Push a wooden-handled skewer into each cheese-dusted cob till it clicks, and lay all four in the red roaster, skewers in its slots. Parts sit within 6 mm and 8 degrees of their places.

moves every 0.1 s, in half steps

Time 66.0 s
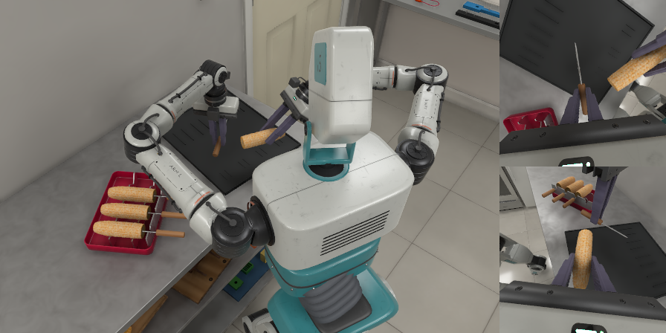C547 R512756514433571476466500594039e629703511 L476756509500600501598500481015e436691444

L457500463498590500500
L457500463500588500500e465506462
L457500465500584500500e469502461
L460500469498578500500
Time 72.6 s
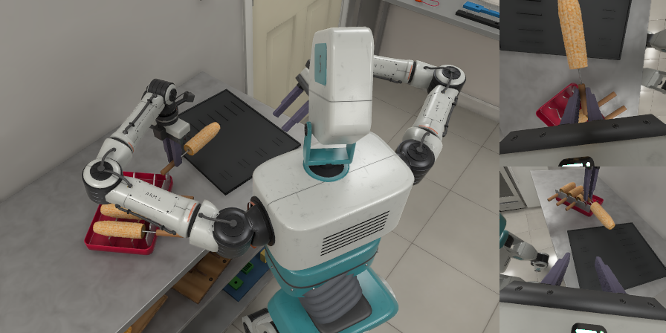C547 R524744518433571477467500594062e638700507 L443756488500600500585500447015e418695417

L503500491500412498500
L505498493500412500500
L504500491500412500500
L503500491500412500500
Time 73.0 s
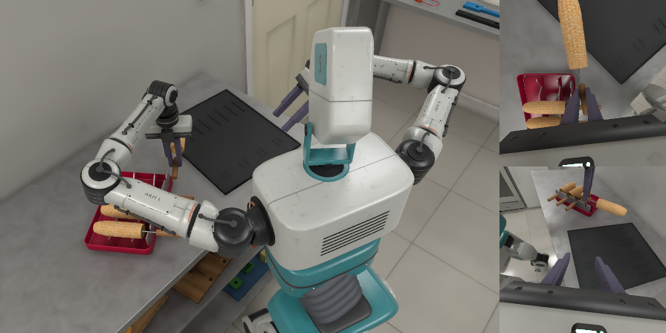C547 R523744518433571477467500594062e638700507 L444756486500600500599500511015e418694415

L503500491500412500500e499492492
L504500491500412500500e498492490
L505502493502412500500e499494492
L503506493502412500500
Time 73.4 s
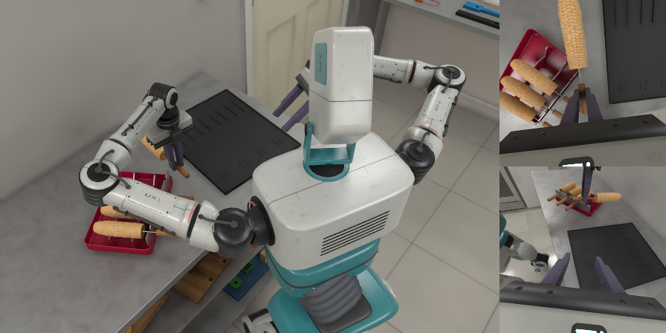C547 R523744518433571477467500594062e638700507 L444756484500600500570500571015e417693414

L503518491500418500500
L503532493500426500500
L501536496500442500500
L501530496502460500500
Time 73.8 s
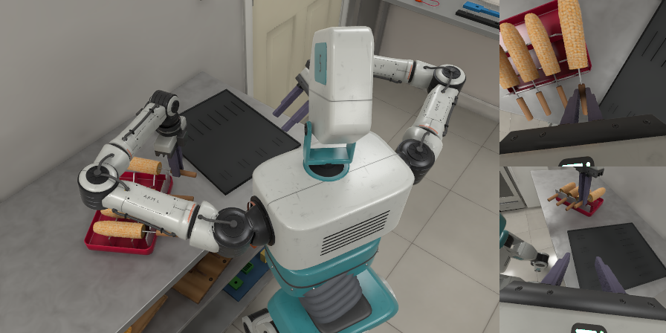C547 R523744518433571477467500594062e638700507 L445762482500600500523500597015e416695413

L502518498502478502500e500500498
L500506498500492502500e502494502
L500500500
hold
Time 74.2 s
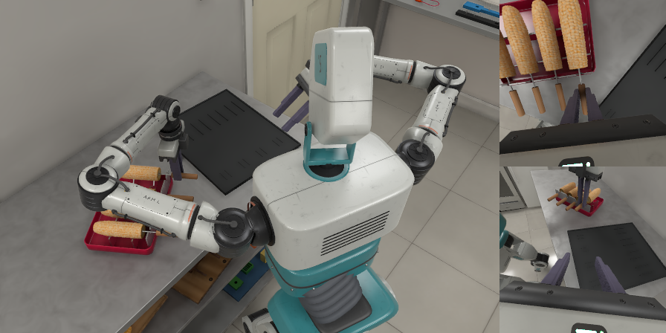C547 R523744518433571477467500594062e638700507 L445765482500600500512500599015e416695412

hold
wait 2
L498504500
L498512500
L498522500500498500500
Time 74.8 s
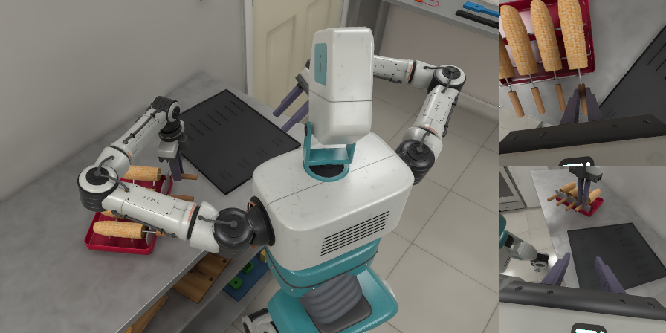C547 R523744518433571477467500594062e638700507 L445766482500600500513500599015e416695412

L498530500
L498526500
L498518500
L500510500
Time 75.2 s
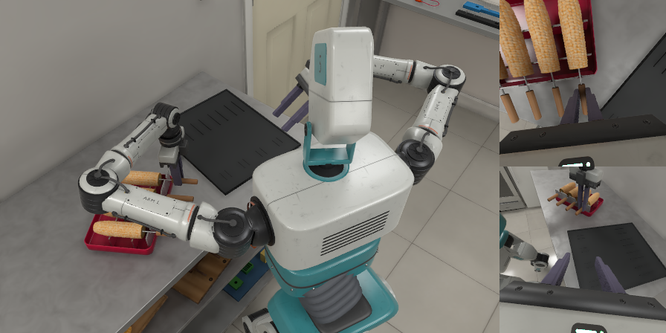C547 R523744518433571477467500594062e638700507 L444771482500600500512500599015e416698412

L500504500498500500521
hold
hold
hold
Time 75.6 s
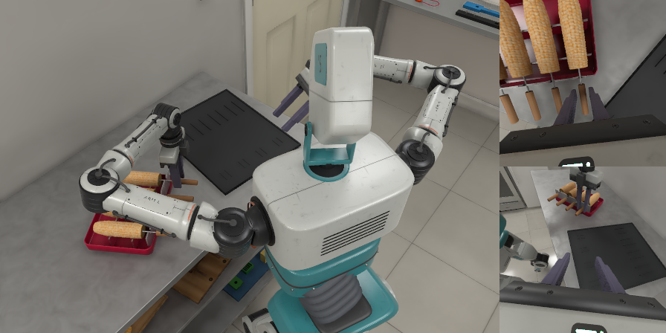C547 R523744518433571477467500594062e638700507 L444772482500600499512501599030e416698413

L500498500
L500488500
L500472500
L500446500
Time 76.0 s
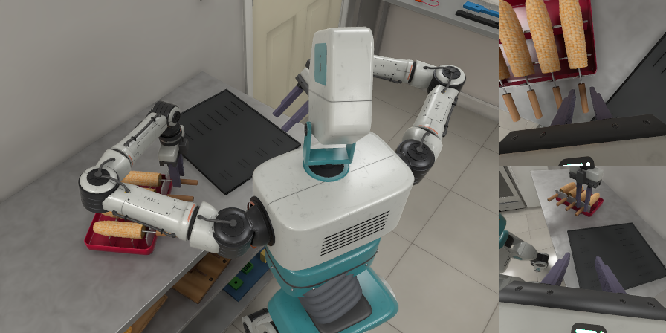C547 R523744518433571477467500594062e638700507 L444769482500600499512501599036e416697413

L500426500
L500416500e508462499
L500420500
L502440500
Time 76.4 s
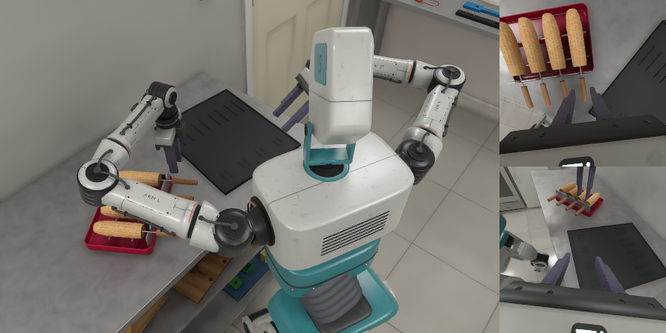C547 R523744518433571477467500594062e638700507 L444752482500600500512500599036e417690412

L502464500500500500500
L500484500
hold
hold
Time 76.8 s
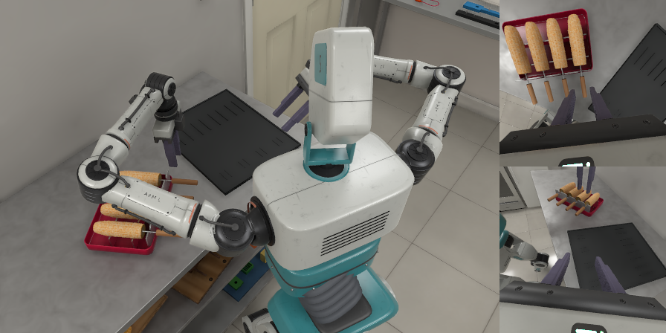C547 R523744518433571477467500594062e638700507 L444747482500600500512500599036e418688412

hold
L500500500
hold
hold
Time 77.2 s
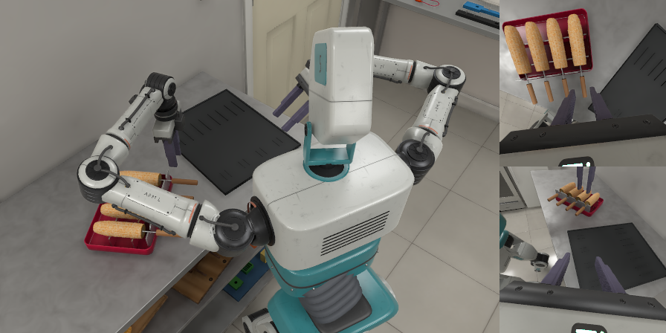C547 R523744518433571477467500594062e638700507 L444747482500600500512500599036e418688412

hold
hold
hold
hold
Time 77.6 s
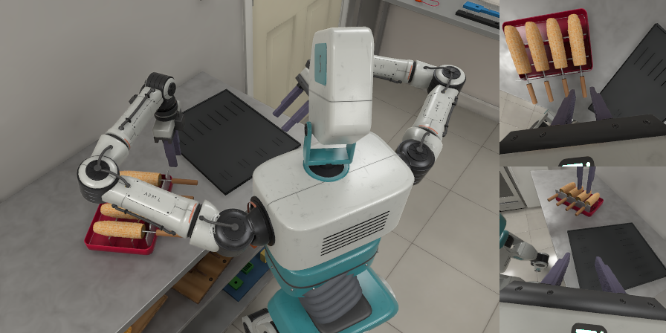C547 R523744518433571477467500594062e638700507 L444747482500600500512500599036e418688412

done
